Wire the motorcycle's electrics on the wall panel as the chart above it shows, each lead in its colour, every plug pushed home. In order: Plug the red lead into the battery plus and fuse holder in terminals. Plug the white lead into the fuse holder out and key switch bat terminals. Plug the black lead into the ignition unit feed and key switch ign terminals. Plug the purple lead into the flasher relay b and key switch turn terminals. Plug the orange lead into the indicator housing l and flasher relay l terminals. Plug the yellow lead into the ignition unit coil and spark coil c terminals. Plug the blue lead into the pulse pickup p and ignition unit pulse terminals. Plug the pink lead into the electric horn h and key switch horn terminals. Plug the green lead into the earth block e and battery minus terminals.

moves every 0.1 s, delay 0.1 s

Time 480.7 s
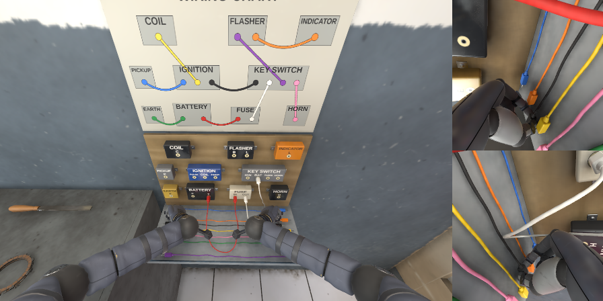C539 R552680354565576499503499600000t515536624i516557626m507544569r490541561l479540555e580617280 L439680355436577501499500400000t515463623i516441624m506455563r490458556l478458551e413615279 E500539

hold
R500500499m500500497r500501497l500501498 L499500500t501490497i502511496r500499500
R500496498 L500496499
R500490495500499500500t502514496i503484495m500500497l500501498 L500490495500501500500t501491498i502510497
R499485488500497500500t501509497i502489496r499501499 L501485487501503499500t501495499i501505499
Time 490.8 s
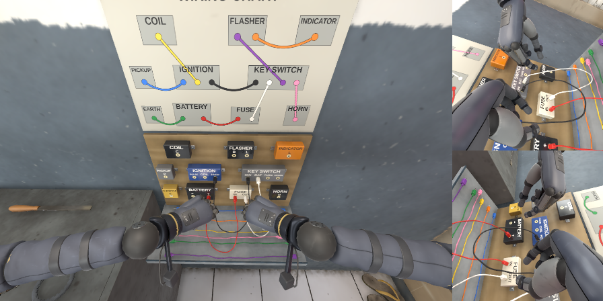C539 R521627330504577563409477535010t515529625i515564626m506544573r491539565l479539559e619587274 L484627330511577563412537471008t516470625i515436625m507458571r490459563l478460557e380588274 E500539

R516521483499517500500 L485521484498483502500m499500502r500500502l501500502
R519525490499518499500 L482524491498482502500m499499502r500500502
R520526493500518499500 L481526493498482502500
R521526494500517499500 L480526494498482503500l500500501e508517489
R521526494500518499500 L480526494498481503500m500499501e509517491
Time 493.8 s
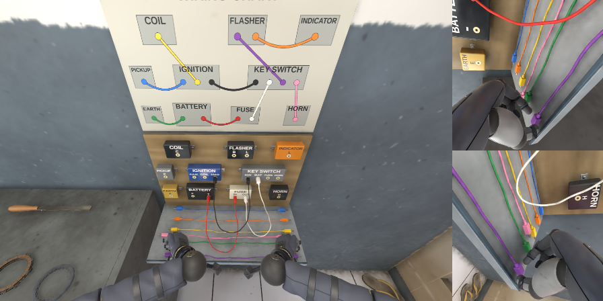C539 R560678323565576499502500600010t515529625i515564626m506544574r491540566l479539559e597619262 L447678324436577497505500400009t515471624i515436625m506456574r490459566l479461559e410623262 E500539

R499504505 L500504506
R501503505 L498504506
R501503505t504502500 L498504505t504497500
Rt505503499 Lt505496500
hold
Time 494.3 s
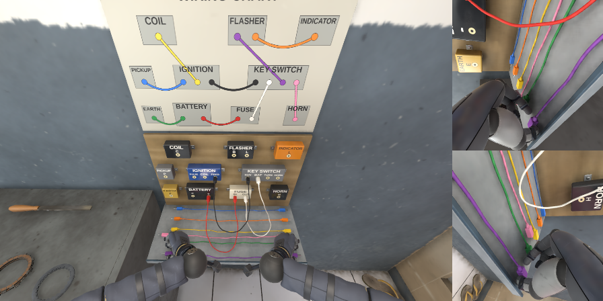C539 R560680325565576499502500600009t514529625i515563625m506544574r491540566l479539559e596619263 L447680326436577497505500400009t514471625i515437625m506456574r490459566l479461559e411623263 E500539

Ri500502500 Li500498501
Rt501501500
Rt500503500i500496500 Lt501495500i500502501
Lt501494500i500504501
Rt500504500i500495500 Lt500494500i500505500
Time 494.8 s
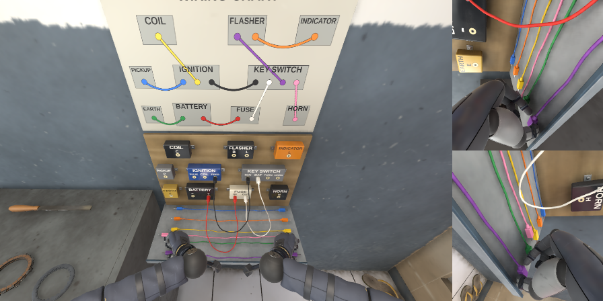C539 R560680325565576499502500600007t515531624i515562626m506544575r491540566l479539559e596619263 L447680327436577497504500400006t515469625i515438626m506456574r490459566l479461559e411623264 E500539

Rt500503501i501493500 L499502500t500494500i501507500
Rt500503501 Lt500494499i501508499
Rt500504500i501492499 Lt501495498i501507498
Rt500502500i501494499 Lt501490496i502511495m500500497r500500498l500500498
Rt501507498i502490497m500500499 Lt502485494i503516493r500500497l501500497
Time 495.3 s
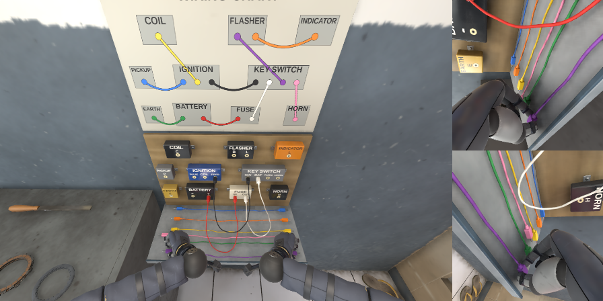C539 R560680325565576499502500600002t515534625i515559627m506544575r491540566l479539559e596619263 L447679327436577498504500400001t515464625i515441627m506456574r490459566l479461559e411623263 E500539

Rt501512496i503485495m500500497r499500497l500500498 Lm500500497
Rt501516494i503482493l501500497 Lm500500497r500500497l501499497
Rm500500497r500500497 Lt501487496m500500497r500500497
Ri503481493m500500497r500500497l501501497 Lm500500497l500500498
Rt502515495m500500497 Lm500500497r500500497l500500498
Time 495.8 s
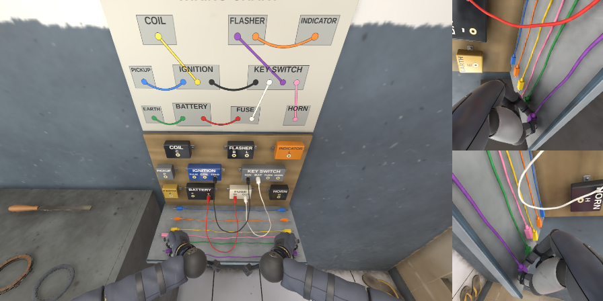C539 R560680325565576499502500600000t515536624i516557626m506544571r490540562l479539557e596619263 L447679327436577497505500400000t515463624i516441626m506456569r490460561l479460555e411623263 E500539

Rm500500497r500500497l500500498
Rm500500497r500501497l500500498 Li503516494m500500497r500499497l500499498
R501501499
R500497498i503482493m500500497r500501498l500501498 L500498498m500500497l500499498
R500492497 L501493496m500500497r499499498
R498486493501498501500t502513496i503484495m500500497r500501498l500501498 L502486492500502500500t502489496i502514495m500499498l500499499e492496500
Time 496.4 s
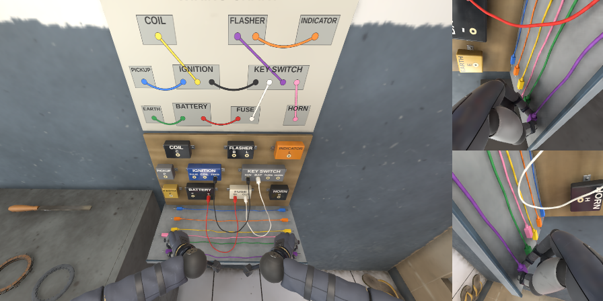C539 R560679325565576499502500600000t515535624i516557626m506544566r490541558l479540553e596619263 L447679326436577497504500400000t515463624i516442626m506456565r491459557l479459552e411623263 E500539

R497482487501495501500t501509498i502489497 L505482487501505499500t501493498i501510497r499499499
R495483481502490502500t501507498i502490497m500501499r499502499 L509482481502510498500t501495499i501508498r500499500
R494485478503486502500t501509497r499501500 L514483477502514498500m500500501r500499501l500501501
R492484480503484503500t501511497i501489496 L519481480503517498500t501493498i501509497
R491483486503483503500t501509497i501491497l500500501 L523478486503518497500t501490497i501510497
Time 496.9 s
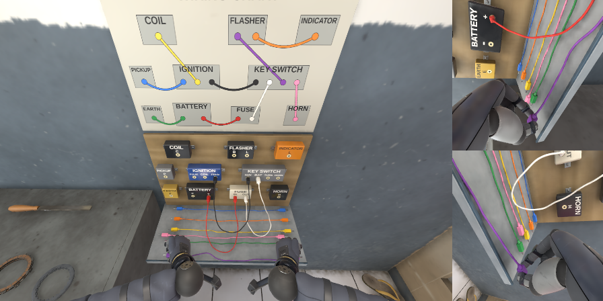C539 R557670317561578512485496599001t515534625i516557627m507545564r490543556l478541551e604616259 L452670318439578510488503401001t515465625i516442626m506455563r490457557l478459552e405621260 E500539

R491481493503483503500m500500501r500500501e521481497 L526472493503518497500t502489496i502511496r500500499
R491479499503482503500t501510497 L527468498503518497500t502487496i502512496m500500499l501499499
R490478502503482504500 L527466501503519497500t501493497i501508497e494491513
R490478501504482504500 L527465501503519497500t501491497i501509497e495490515
R490478501504482504500t501509498 L528465501503518496500t501493498i501507498m500500501e497491514
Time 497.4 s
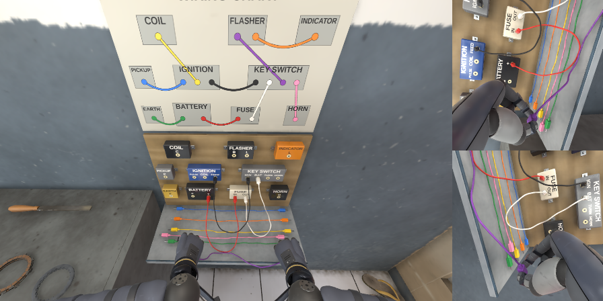C539 R552659315549580535455489589001t515535624i516557627m507545565r490542557l478541552e615606256 L467654316451580534455510411001t515465624i516442626m506455563r490457556l478458551e400617262 E500539

R491478502503482504500 L528465501503518496500r500500501l500501501e498491514
R491478503503483504500 L527464502503518497500e499490516
R491477505503483503500t502510497i502489496l501500500 L527463505503518497500e500488519
R490476509504482503500t501509497i501491497 L528461509503519497500m500501501r500500501e501486522
R490475513504482504500t501510497i501490497 L529459513503519496500i501509497e502483525
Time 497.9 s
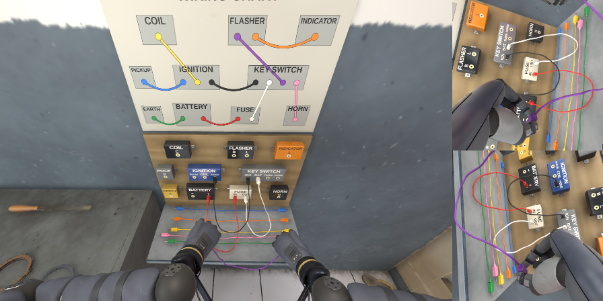C539 R546647318529580553430480569001t516535625i516557626m507545565r490542557l478541552e624594255 L482635319470580552429518431001t515464624i516442626m506455564r490457557l478459552e399612271 E500539

R491475516503482504500t501511497i501489497m500500499 L529458516503518496500t501491498i501510497e503480527
R491474519503482504500t501512496i502487495r500500499l500500499 L529457518503518496500t502489497i502511496m500499499r500500499e503477528
R492475520504482504500t502513496i503485495 L527459519503518497500t502488496i502512496l500499499e502474527
R493477522504483504500t502515495i503484494m500500499r500501499 L525461521503518497500t502486495i503514495m500499498r500499498
R495481528503483503500t502517495i503483494r500501499 L519468527503518496500t501485495i502515495
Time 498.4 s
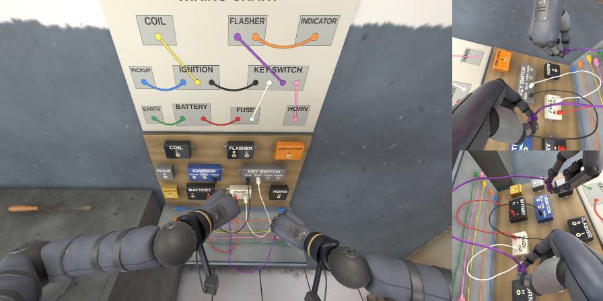C539 R540634327505577564413471541001t516535625i516557626m507545564r490542557l478541551e629582257 L498613328494578563412526460001t516464624i516442626m506455564r490458557l478459551e401602285 E500539

R497486534503484503500 L512476534503517496500i502515494
R499489540503485503500t501516495 L505483541502515497500
R500492543502486503500 L502487544502514497500t502486495
R502493543502487503500 L500489544502514497500
R503494539502488503500t502511496i502486495m500500499l500501500 L499491541502513497500
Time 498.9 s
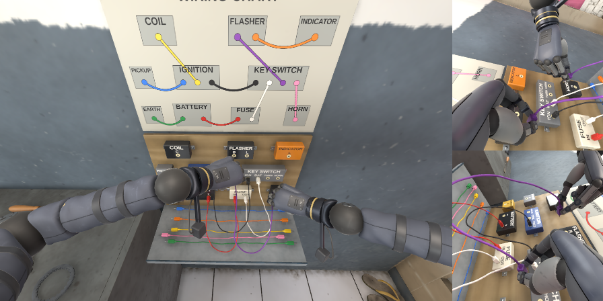C539 R538628347483573566407465514000t515536625i516557627m507545563r490543556l478541551e629573266 L505601347516574565406531488000t515464624i516443626m506455563r490457556l478458551e398587293 E500539

R502494530502490502500t502507498i501490497 L499492531502510498500
R501496519502493501500m500500501r500500501l501500501 L499495521502506498500
R501498508t501509498i501491497r500499501 L499498510501503499500t502488496i502512496
Rm500499502 Lt501492498i501508498
L500500499t501493498i501507498m500500501r500501500
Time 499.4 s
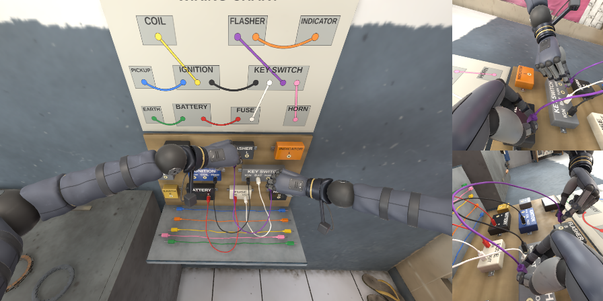C539 R539626359472571565407463501002t516534625i516557627m507545564r490543557l478542552e624565277 L505598359527572564406534501001t515464624i516442626m506455563r490457556l478458551e397575297 E500539

Lr500501501l501501501
Lm500501502
Lr500500501
hold
hold
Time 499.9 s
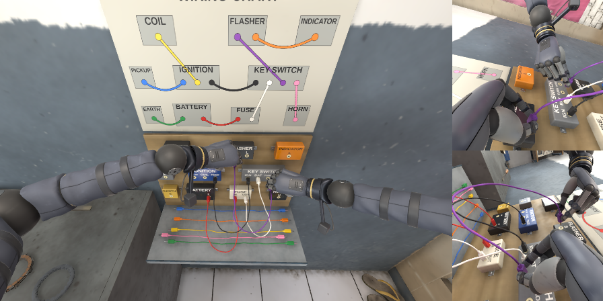C539 R539626359472571565407463501001t516535625i516557627m507544565r490542557l479541552e624565277 L505598359527572564406534501001t515464624i516442626m507456565r490458557l478459552e397575297 E500539

R499499505499500500500 L500499504499500500500
R499498510 L500499508498499500500
R499498511499501500500 L500499510
R500500508 L500500508499500500500
R501500506 L500500506
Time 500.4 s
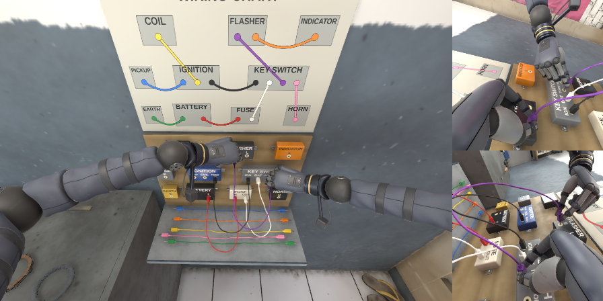C539 R538625362473572564407463503001t516535625i516557627m507544565r490542557l479541552e623564280 L505598362527573563406534500001t515464624i516442626m507456565r490457557l478459552e398574298 E500539

R501500505 L499500505
Rt500510497i501490497r500500501 L499500504t500492498i502509497
Rt500511496i501489496r499500500 Lt500490497i502510496m500499499
Rt500513496i502487496m500501499r500501499 L499501504t500489496i502512496r499500499l500499500
Rt500514495i502485495l500500499 Lt500487496i502513496l500499499
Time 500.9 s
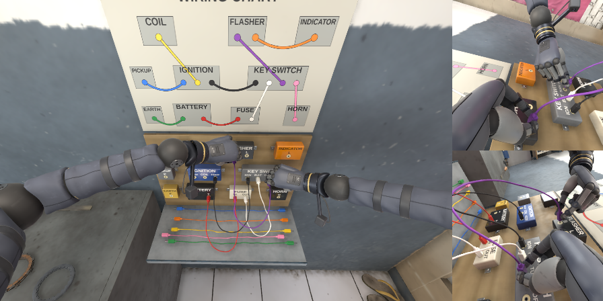C538 R539625364473572564407463502001t517535625i516557626m507544565r490542558l479541552e622564282 L505598364527573562406534500001t516465624i516443626m507455564r490457557l478459552e398572300 E500539

Rt501515495i503484494 Lt500486495i502514495m500500499
Rt500516494i503483493m500500499r500500499 Lt500485495i502515494r500499499
hold
Ri503483494 Lt500486495
hold
